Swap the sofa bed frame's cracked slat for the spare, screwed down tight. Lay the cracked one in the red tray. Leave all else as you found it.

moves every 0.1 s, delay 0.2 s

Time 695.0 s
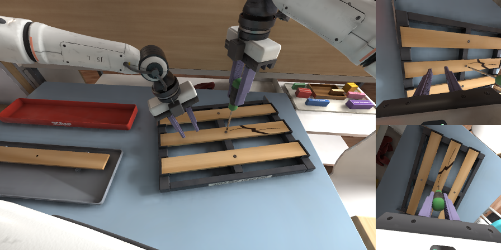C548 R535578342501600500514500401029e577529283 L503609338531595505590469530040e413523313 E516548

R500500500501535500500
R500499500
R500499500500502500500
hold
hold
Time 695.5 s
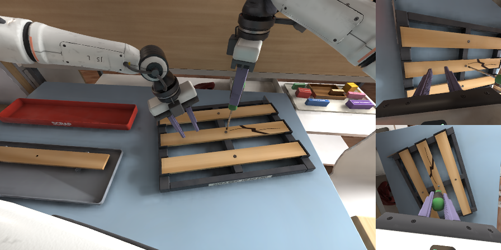C548 R535577343501600501461501408029e577529283 L503609338531595505590469530040e413523313 E516548

R500502499
R500504498
R500507499
R500508500499499501500
R500506500499491501500
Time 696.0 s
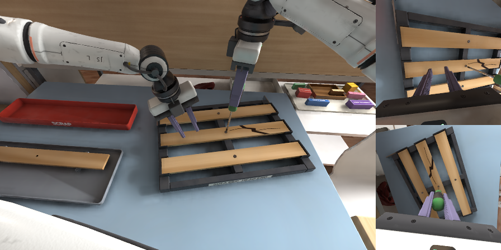C548 R535579342501600500462501408029e577530283 L503609338531595505590469530040e413523313 E516548

R500504500500479500500
R500503500500463500500
R500502500499450500500
R500502500499444500500e500498500
R500502499500442500500
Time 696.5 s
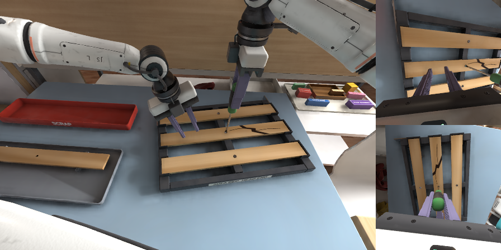C548 R535580342501600501512501401029e578531283 L503609338531595505590469530040e413523313 E516548

R500502499500442500500
R500502500499442499500
R500502500499442499500e499497500
R500502500500443499500
R500502499500443500500
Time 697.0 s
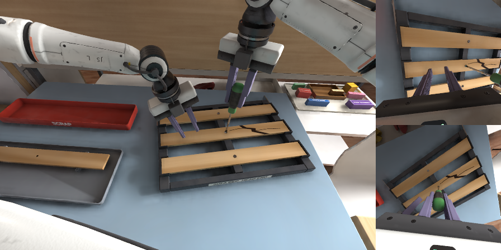C548 R535581342500600501594501465029e579530283 L503609338531595505590469530040e413523313 E516548

R500502500499442500500
R500502500499442499500e499499499
R500502500500443499500
R501502500500443500500
R501502500500442500500e499498501
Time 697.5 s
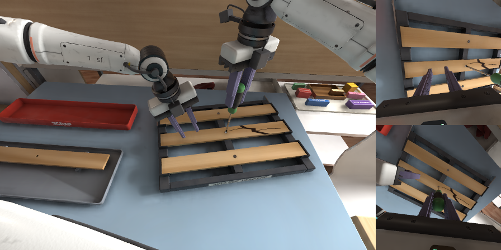C548 R535580342499600501576500566029e579530283 L503609338531595505590469530040e413523313 E516548

R500502500500442499500
R500502500500442499500
R500502500500442500500
R501502500500443500500e500499500
R500502500500443500500
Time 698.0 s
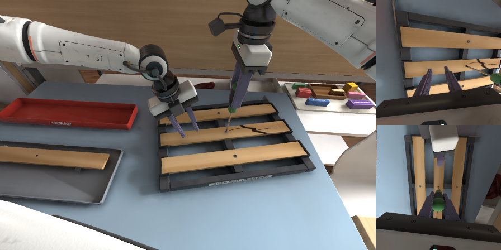C548 R535580342499600499477500597029e578529283 L503609338531595505590469530040e413522313 E516548

R500502500500442500500
R500502500500442500500
R500502500500446500500e501498499
R500498500500467500500
R500493500500492500500
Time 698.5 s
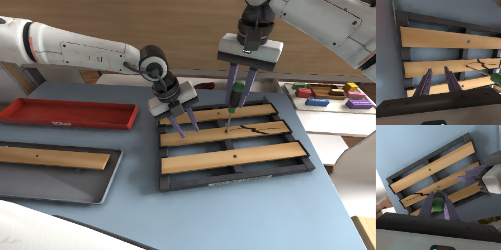C548 R535580342500600499404500528029e578529283 L503609338531595505590469530040e413523313 E516548

R500492500500523500500
R500495500500547500500
R500499500500557500500
R500500500500559500500e502498499
R500499500500559500500
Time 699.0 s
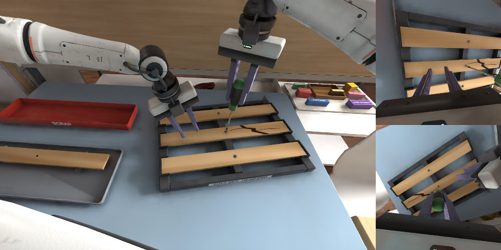C548 R535578342500600499428500569029e577528283 L503609338531595505590469530040e413523313 E516548

R500498500500559500500
R500500500500559500500
R500500500500559500500e502500499
R500499500500559500500
R500499500500559500500
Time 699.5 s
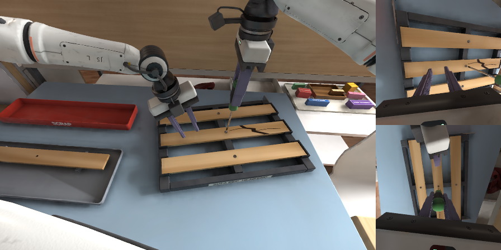C548 R535578342499600500531500595029e578528283 L503609338531595505590469530040e413523313 E516548

R500500500499559500500e500500499
R500500500499559500500
R500499500500559500500
R500500500500559500500e501500499
R500500500500559500500
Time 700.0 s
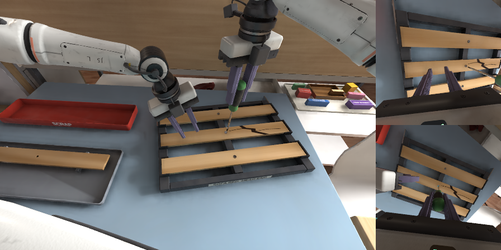C548 R535578342500600500599500514029e578529283 L503610338531595505590469530040e413523313 E516548

R500499500500560500500
R500499500500560500500
R500500500500559500500e499499500
R500500500500559500500
R500499500501559500500
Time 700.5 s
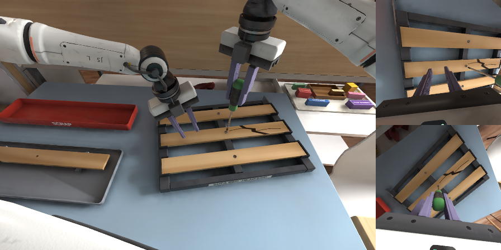C548 R535578342501600500555500417029e577529283 L503609338531595505590469530040e413523313 E516548

R500499500501559500500e499499501
R500500500500555500500
R500499500500535500500
hold
hold
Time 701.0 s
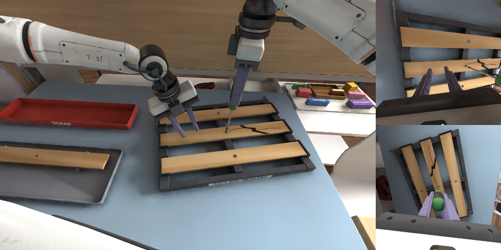C548 R535577342501600500463500407029e577528283 L503609338531595505590469530040e413522313 E516548

R500500500500500500500
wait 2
R500502500
R500504500
R500506500
R500507500500499500500
R500506500500491500500
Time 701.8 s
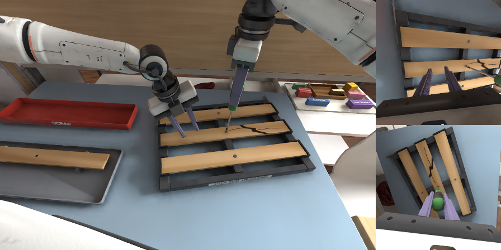C548 R535578342501600500462500408029e577529283 L503609338531595505590469530040e413522313 E516548

R500504500500479500500
R500503500499463500500
R500503500499450500500e503498498
R500503500499444500500
R500503500499443500500
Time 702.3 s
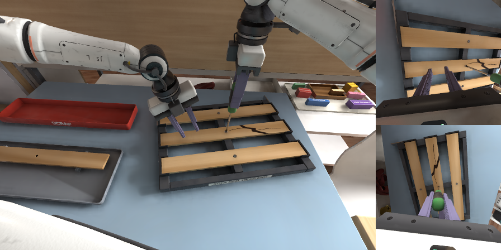C548 R535580342501600501502501400029e578530283 L503609338531595505590469530040e413522313 E516548

R500503500500443500500
R500503500500442500500
R500503500499442500500e501499499
R500503500499442500500
R500503500500442500500
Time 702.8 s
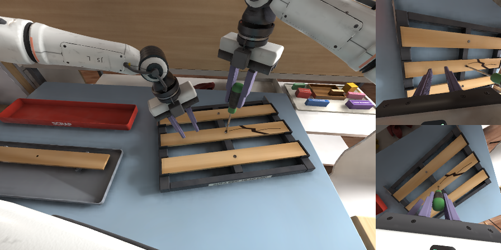C548 R535580343500600501589501455029e579530283 L503609338531595505590469530040e413523313 E516548

R500503499500443500500
R500503500500443500500e500499500
R500503500500442499500
R500503500500442499500
R500503500500442500500
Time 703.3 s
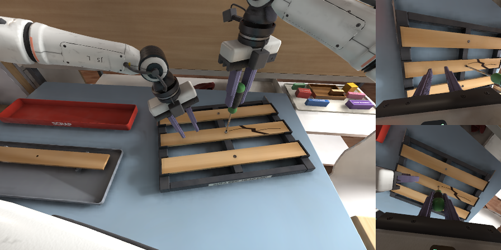C548 R535580342499600501582501557029e579529283 L503609338531595505590469530040e413523313 E516548

R501503500500443500500e499499501
R500503500500443500500
R500503500500442500500
R500503500500442500500
R500503500500443500500e501498499
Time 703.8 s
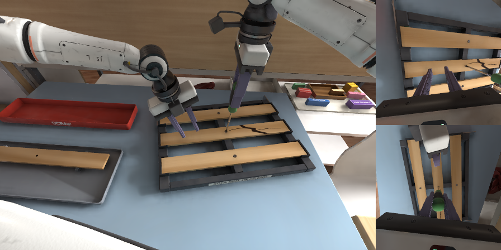C548 R535580342499600499488500599029e578529283 L503609338531595505590469530040e413522313 E516548

R500503500500443500500
R500503500500442500500
R500502500500446500500
R500498500500466500500
R500494500500492500500
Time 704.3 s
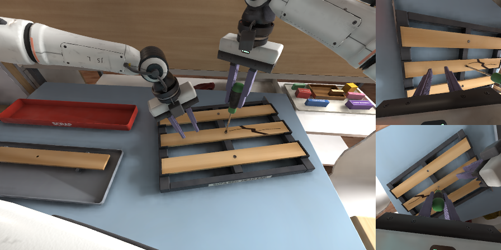C548 R535581342500600499407500537029e578529283 L503610338531595505590469530040e413523313 E516548

R500492500500523500500
R500495500500547500500e500494499
R500498500500557500500
R500499500500559500500
R500499500500559500500
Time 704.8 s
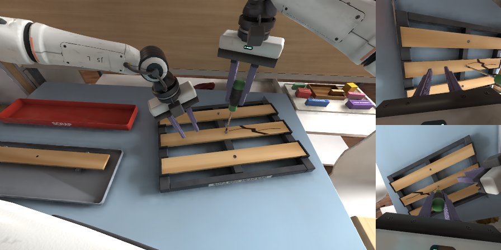C548 R535578342500600499421501561029e577527283 L503609338531595505590469530040e413523313 E516548

R500500500500559500500
R500500500500559500500e501499500
R500500500500559500500
R500499500500559500500
R500500500499559500500e499499500
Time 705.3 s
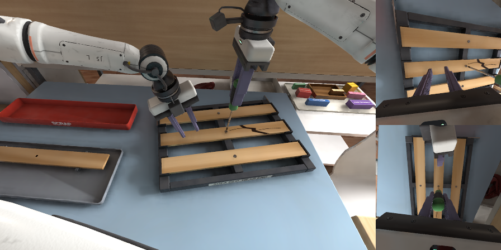C548 R535577342499600500520500598029e578527282 L503609338531595505590469530040e413522313 E516548

R499500500499559500500
R499499500500559500500
R500499500500559500500
R501500500500559500500e502499499
R500500500500559500500
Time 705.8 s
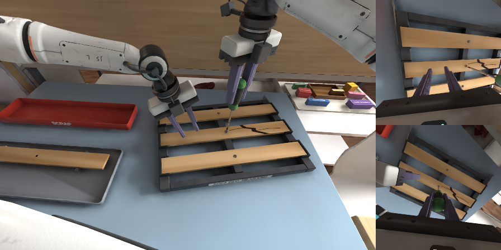C548 R535577342500600501597500525029e578528283 L503609338531595505590469530040e413522313 E516548

R500500500500559500500
R500500500500559500500e500500499
R500499500500560500500
R500498500500560500500
R500500499500559500500e501499499
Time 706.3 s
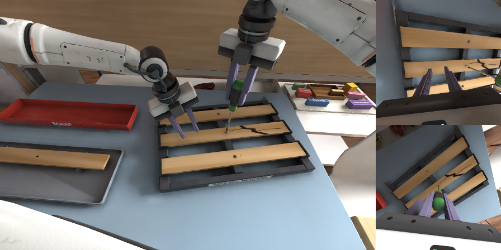C548 R535578342501600501565500424029e578528283 L503609338531595505590469530040e413523313 E516548

R500500500500559500500
R501499500500555500500
R500500500500534500500
R500500500501512500500
hold
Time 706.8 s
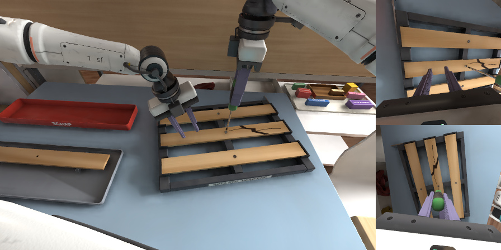C548 R535578342501600500466500406029e577528283 L503609338531595505590469530040e413523313 E516548

R500499500500500500500
hold
hold
R500501500
R500503499
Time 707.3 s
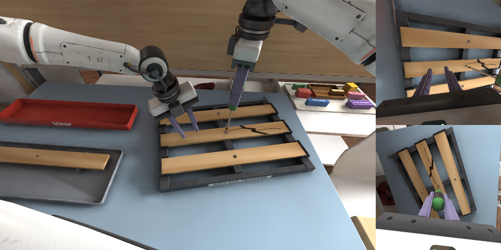C548 R535578342501600500462500408029e577528283 L503609338531595505590469530040e413523313 E516548

R500506499
R500508500500499500500
R500507500500491500500
R500504500500479500500
R500503500499463500500
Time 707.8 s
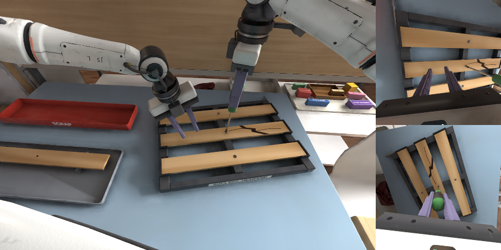C548 R535580342501600500464501407029e578530283 L503609338531595505590469530040e413523313 E516548

R500502500499450500500e501498499
R500502500500444500500
R500502500500443500500
R499502500500442499500
R499502500500442499500e499498501
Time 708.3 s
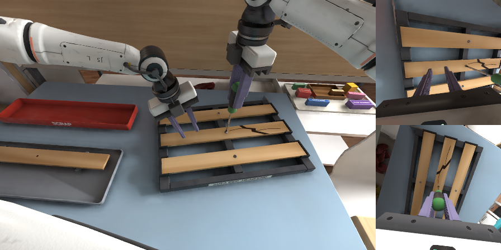C548 R535580342500600501543501410029e579529283 L503609338531595505590469530040e413523313 E516548

R500502500500442500500
R500502500499442500500
R500502500500443500500
R500502500500443500500e501499500
R500502500500442500500
